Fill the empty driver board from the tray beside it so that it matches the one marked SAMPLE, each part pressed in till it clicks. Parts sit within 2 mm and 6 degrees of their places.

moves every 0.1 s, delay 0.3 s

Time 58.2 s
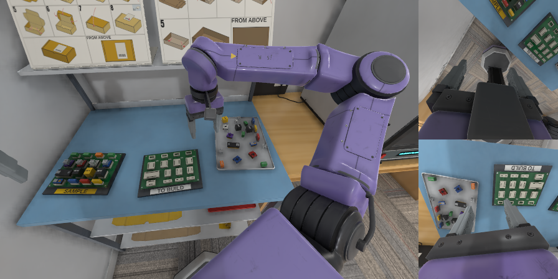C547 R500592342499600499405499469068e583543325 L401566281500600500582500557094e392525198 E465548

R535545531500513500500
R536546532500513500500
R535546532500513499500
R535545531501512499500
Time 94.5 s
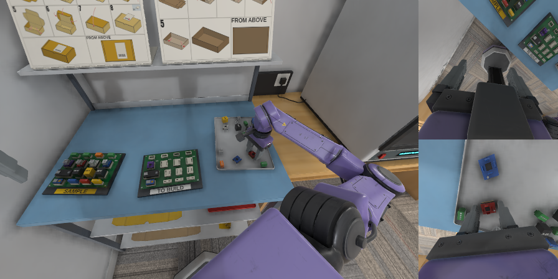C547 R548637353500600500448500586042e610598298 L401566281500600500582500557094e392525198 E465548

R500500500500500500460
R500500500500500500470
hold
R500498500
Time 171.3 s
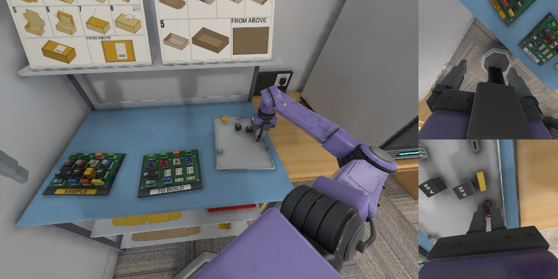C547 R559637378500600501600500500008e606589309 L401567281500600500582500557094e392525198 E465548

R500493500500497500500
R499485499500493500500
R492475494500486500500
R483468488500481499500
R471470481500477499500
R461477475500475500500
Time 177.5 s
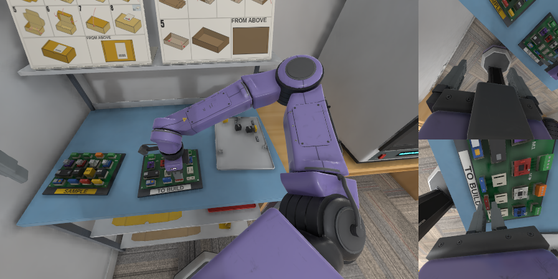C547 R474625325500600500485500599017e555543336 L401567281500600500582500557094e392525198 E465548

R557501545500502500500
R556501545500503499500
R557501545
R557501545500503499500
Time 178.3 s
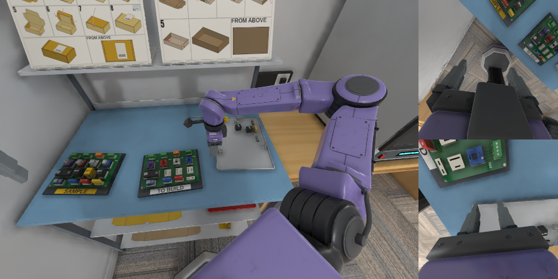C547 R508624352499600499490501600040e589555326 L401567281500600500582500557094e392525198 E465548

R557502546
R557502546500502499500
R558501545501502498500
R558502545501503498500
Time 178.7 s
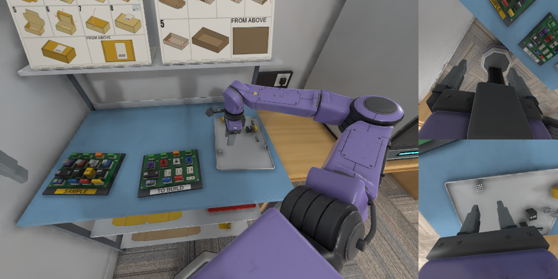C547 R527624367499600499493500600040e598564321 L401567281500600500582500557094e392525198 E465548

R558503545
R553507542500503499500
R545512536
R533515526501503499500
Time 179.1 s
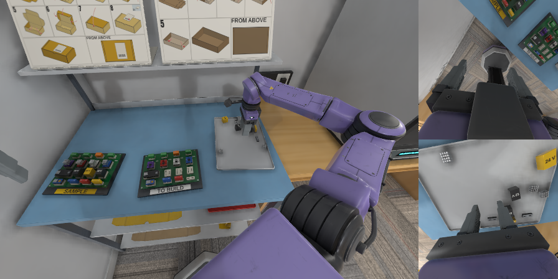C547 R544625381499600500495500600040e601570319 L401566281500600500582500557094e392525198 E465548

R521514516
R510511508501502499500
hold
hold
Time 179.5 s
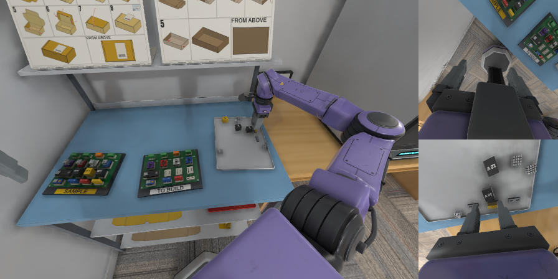C547 R558629391499600499498501600040e600569319 L401566281500600500582500557094e392525198 E465548

hold
hold
hold
hold
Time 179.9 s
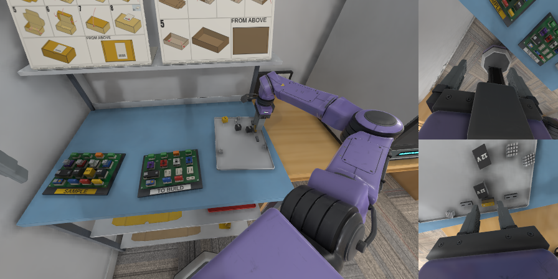C547 R560631393500600500499500600040e600568320 L401567281500600500582500557094e392525198 E465548

R500500500
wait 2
R500505500500501500500
R500510500
R500514500
R500515500
R500512500
R500508500
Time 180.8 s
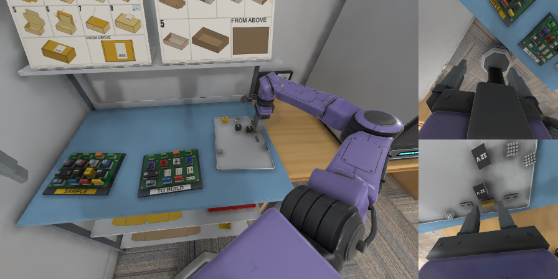C547 R560633393500600500500500600040e600568320 L401567281500600500582500557094e392525198 E465548

hold
R500502500
hold
R500500500500500500460
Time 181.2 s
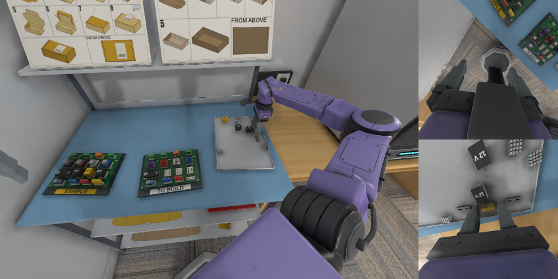C547 R560636393500600500500500600040e599568320 L401567281500600500582500557094e392525198 E465548

hold
hold
hold
R500499500
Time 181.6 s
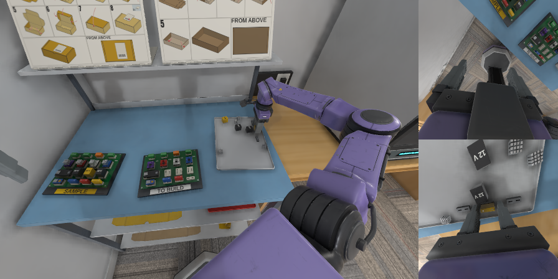C547 R560637393500600500500500600029e599568320 L401567281500600500582500557094e392525198 E465548

R500493500
R499485499500501500500
R495474495500505500500
R489467489500510500500
R477470478500516500500
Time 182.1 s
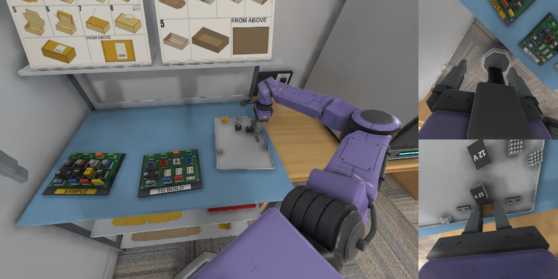C547 R560636393500600500500500600028e600568320 L401567281500600500582500557094e392525198 E465548

R465478467500520500500
R456488459499523500500
R451494456499524500500
R450498455499524500500
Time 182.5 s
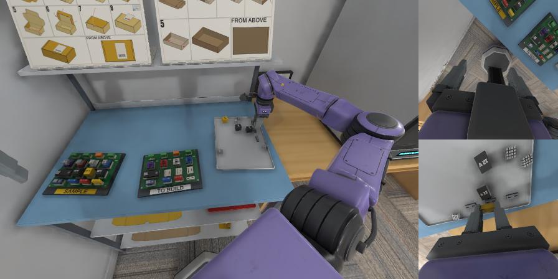C547 R555626389500600500512500599028e601571318 L401566281500600500582500557094e392525198 E465548

R450499454500524500500
R450500454500524501500
R450500454500524501500e488482510
R449500454499524501500
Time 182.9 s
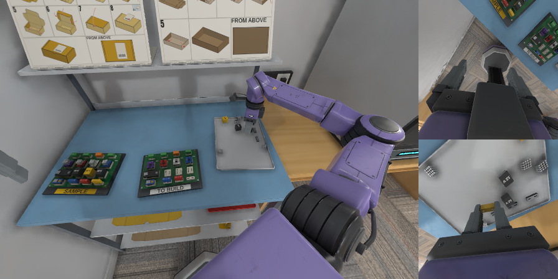C547 R540624376501600500537500593028e601570318 L401567281500600500582500557094e392525198 E465548

R449501454499524501500
R449501453499524501500
R449501453499525501500
R449501453499525501500
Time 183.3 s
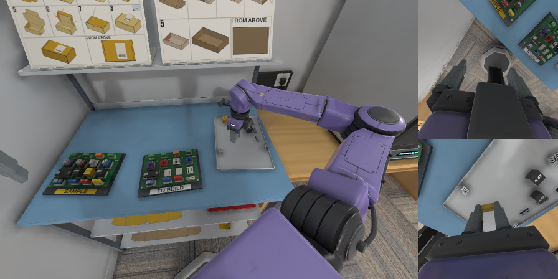C547 R524624361501600501560499580028e597563322 L401566281500600500582500557094e392525198 E465548

R449501453499525501500
R449501454500524501500
R449501453500524501500
R449503453500524501500
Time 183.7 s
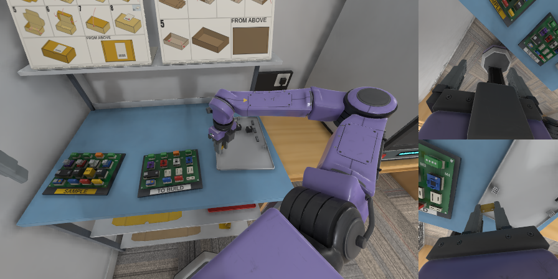C547 R508624347501600500580499561028e586553328 L401566281500600500582500557094e392525198 E465548

R450507455499524501500
R459514463499524502500
R470520473499522502500
R483519484499516502500
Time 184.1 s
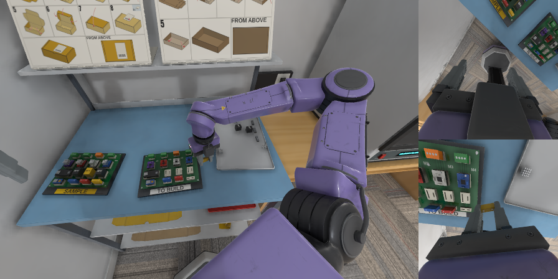C547 R492625333501600501593498537028e570547334 L401567281500600500582500557094e392525198 E465548

R492514492
hold
hold
hold
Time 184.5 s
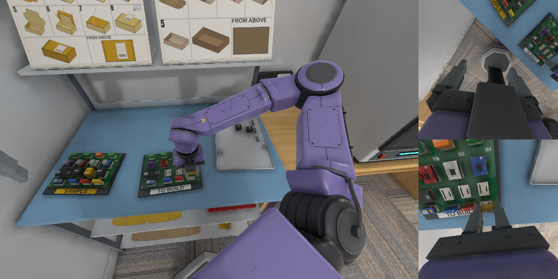C547 R483630324500600501599500516028e561547337 L401567281500600500582500557094e392525198 E465548

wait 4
R500502500500501499500
R499504499500502498500
R499506499
R499507499
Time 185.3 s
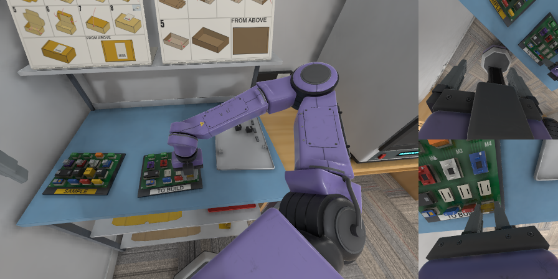C547 R483631324499600500599501514028e561548337 L401567281500600500582500557094e392525198 E465548

R500511500
R500516501
R501517501
R501516501
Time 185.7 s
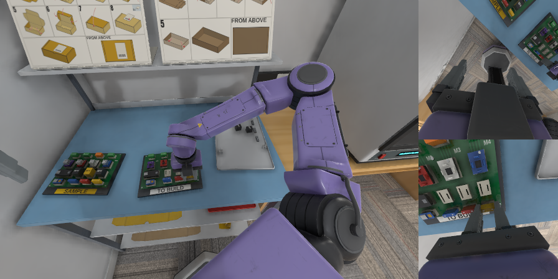C547 R482632324501600500599499513028e559548337 L401567281500600500582500557094e392525198 E465548

R499501502499500500500
hold
hold
hold
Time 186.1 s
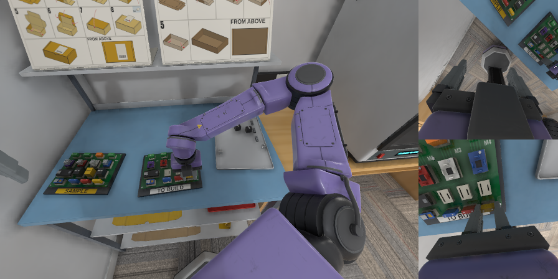C547 R482633325500600502599499513028e558548338 L400567281500600500582500557094e391525199 E465548

R499501502501500500500
hold
R499500502
hold
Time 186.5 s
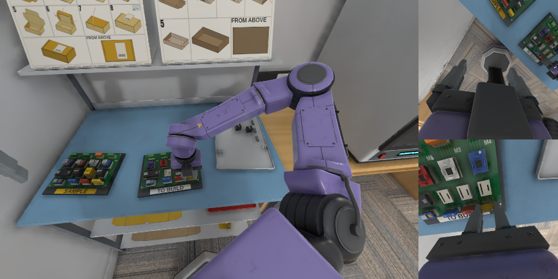C547 R482632324501600501599499513028e559548338 L401566281500600500582500557094e392525199 E465548

R499499502
hold
hold
hold
hold
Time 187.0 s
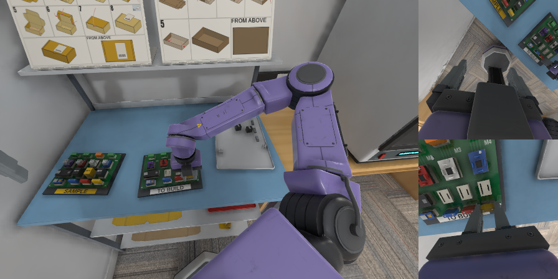C547 R482632324501600500599499513028e559548337 L401566281500600500582500557094e392525198 E465548

hold
R500500499500500500510
R500500500500500500505
hold
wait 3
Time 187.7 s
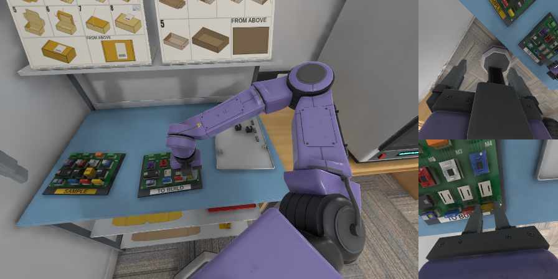C547 R482632324501600501599499513028e559548337 L401566281500600500582500557094e392525198 E465548

hold
R501502500
R501504500500499501500
R501505500500498501500
R501503500
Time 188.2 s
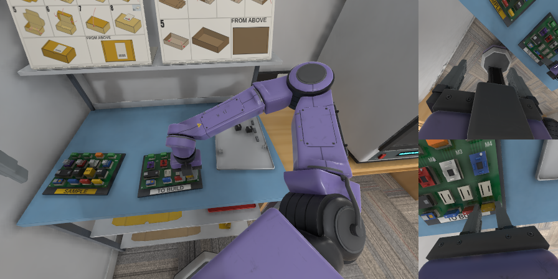C547 R482632324501600501599499513033e559548337 L401567281500600500582500557094e392525198 E465548

hold
hold
hold
R500500500500500500467
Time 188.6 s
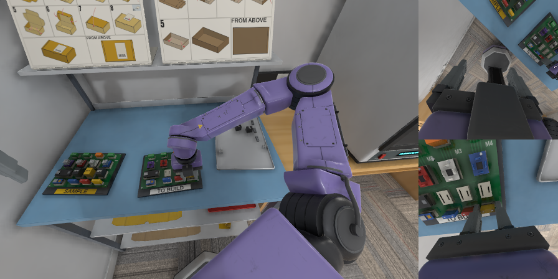C547 R482634324500600501599500514033e559548337 L401567281500600500582500557094e392525198 E465548

hold
hold
hold
R500502500
R500509500
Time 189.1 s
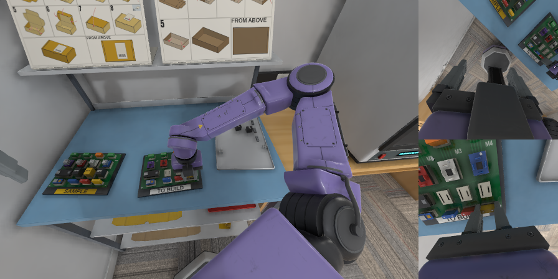C547 R482634324500600501599500514028e559548337 L401567281500600500582500557094e392525198 E465548

R500514500
R500515500
R500513500
R500507500
R500503500
R500502500
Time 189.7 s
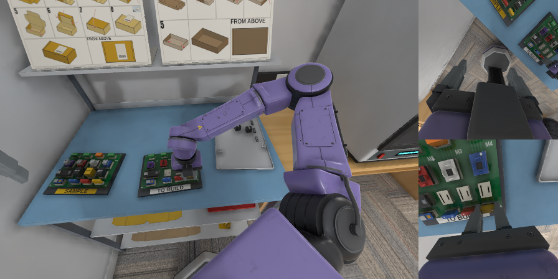C547 R482634325500600503599500514028e558548338 L400567281500600500582500557094e391525199 E465548

hold
hold
hold
hold
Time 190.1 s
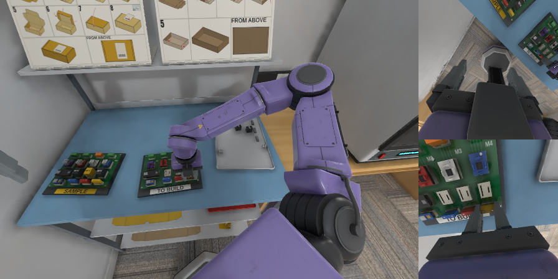C547 R482633324500600501599500514028e559548337 L401566281500600500582500557094e392525198 E465548

R500501501500500500500
R499500501501500500500
R499499502
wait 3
R501499499
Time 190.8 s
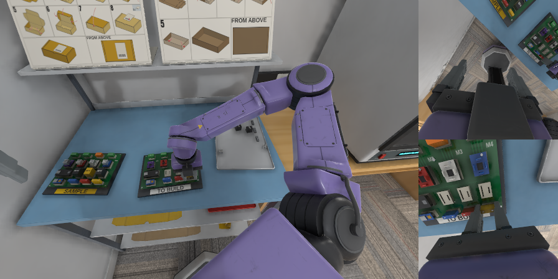C547 R482633325500600502599500514028e559548337 L401566281500600500582500557094e392525198 E465548

R501498498499500500500
R502498497498500500500
R502498497
R501499497498500500500
hold
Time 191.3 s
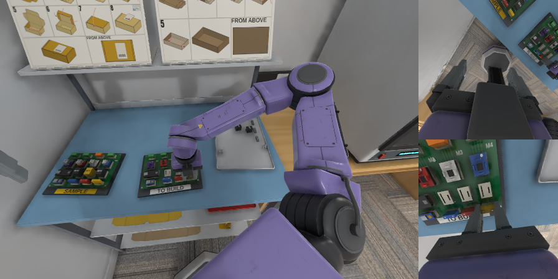C547 R482633324500600501599500514028e560548337 L401566281500600500582500557094e392525198 E465548

R500500499
hold
hold
hold
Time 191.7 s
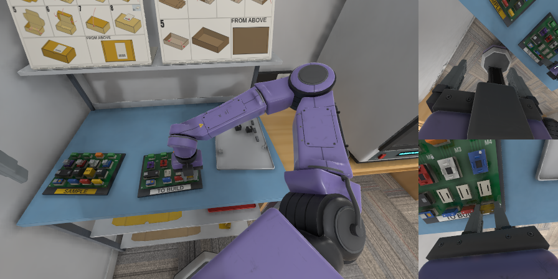C547 R483633324500600500599500514028e560548337 L401567281500600500582500557094e392525198 E465548

hold
R500501500501499500500
R500502500
R500504500
R501506500501500500500
R501511500
R500516500
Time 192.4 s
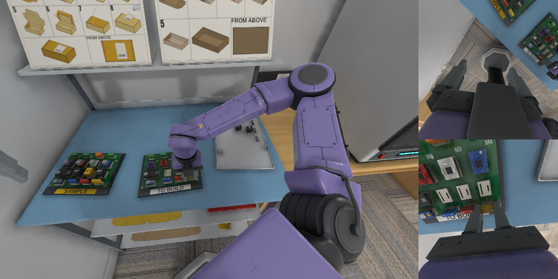C547 R483633324500600500599500515028e560548337 L401567281500600500582500557094e392525198 E465548

R500515500
hold
R501504500
R501500500
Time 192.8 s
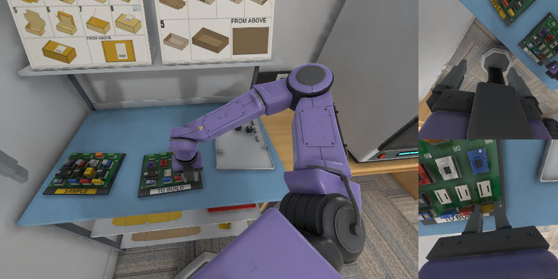C547 R482636324500600502599500515028e559549338 L400566281500600500582500557094e392525199 E465548

R501498500
hold
hold
hold
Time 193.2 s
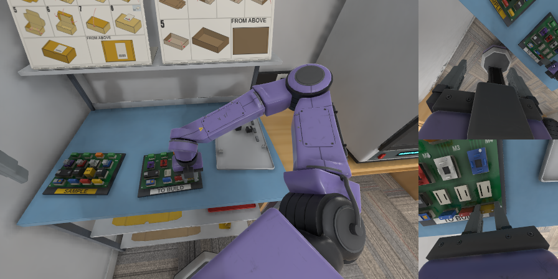C547 R483635324500600501599500515028e559549337 L401567281500600500582500557094e392525198 E465548

hold
R500498500500500500510
R500498500500500500505
hold
R500500500
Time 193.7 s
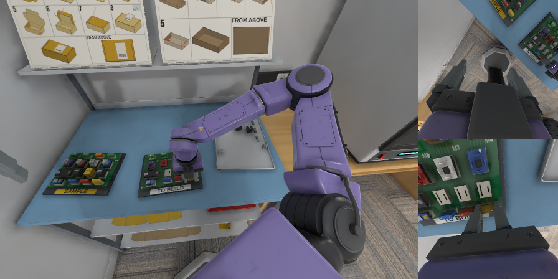C547 R483635324500600501599500515033e559549337 L401566281500600500582500557094e392525198 E465548

R500499500
R500494500
R500485500
R501473501
R504466505500500500507
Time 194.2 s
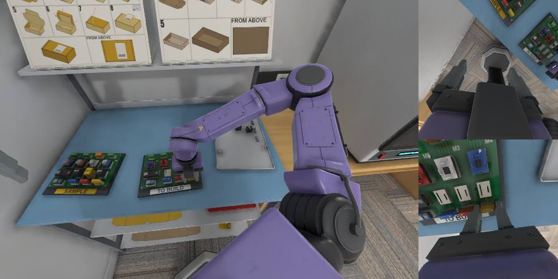C547 R483635324500600501599500515033e560549337 L401567281500600500582500557094e392525198 E465548

R516472521500499500500
R529483538
R539494551500499499500
R544500557500498499500
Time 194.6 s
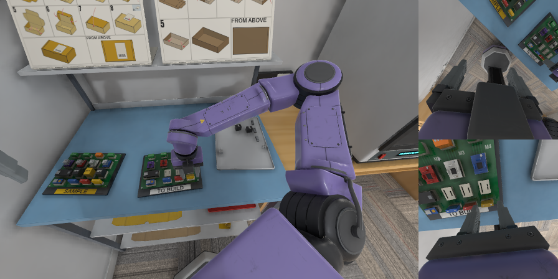C547 R485625327500600501599500516040e564546336 L401567281500600500582500557094e392525199 E465548

R545501558
R545501559500498499500
R545501558
R545502559500498499500
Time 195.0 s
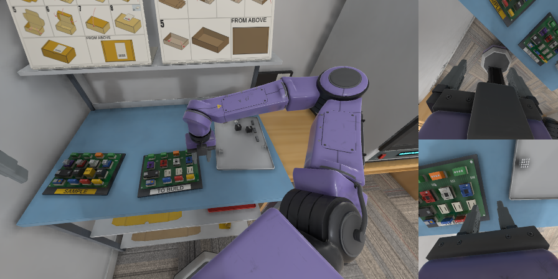C547 R496624342500600501598500517040e578550331 L401566281500600500582500557094e392525198 E465548

R546502559
R546502560501498500500
R546501559
R546501559501498499500
